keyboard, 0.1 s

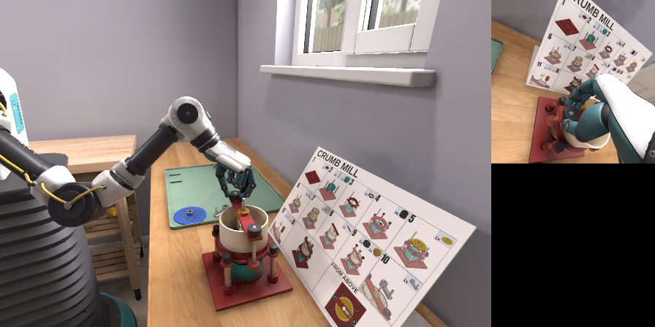R -24 302 584, 0 100 0, 100 0 -6, 19, tips 14 29 124, 24 62 125, 6 65 126, -10 43 56, -22 42 51. Base. Camera 490, 0 36 93, 100 -1 0

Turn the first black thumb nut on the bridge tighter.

> x15
